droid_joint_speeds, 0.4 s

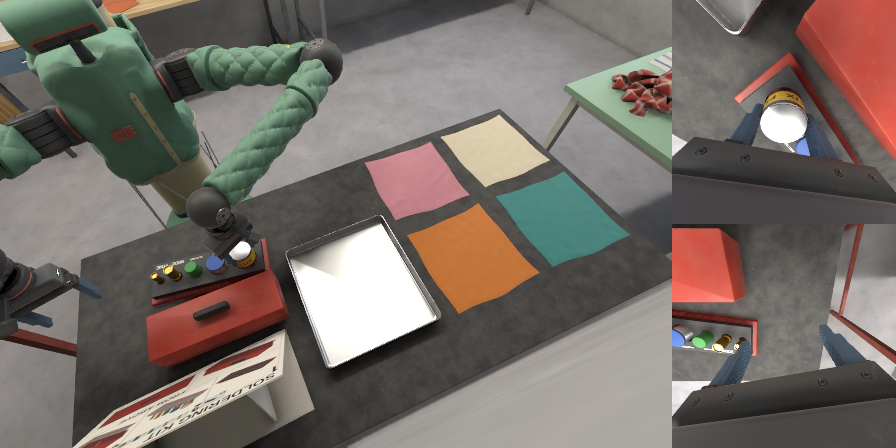R joints 112 53 -97 107 106 -96 54, 729 -270 184, 0 0 -100, 0 -100 0, 93. L joints 106 35 -101 103 102 -85 86, 759 82 74, 0 0 -100, 34 -94 0, 57. Torso joints 450. Base. Camera 1252 117 805, -48 25 -84, 57 82 -8

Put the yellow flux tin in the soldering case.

[0.00, 0.00, 0.00, 0.00, 0.00, 0.00, 0.00, 0.15, -0.02, 0.00, -0.04, 0.01, -0.03, 0.05, 0.00, 0.52, 0.002, 0.000, 0.000, 0.000]
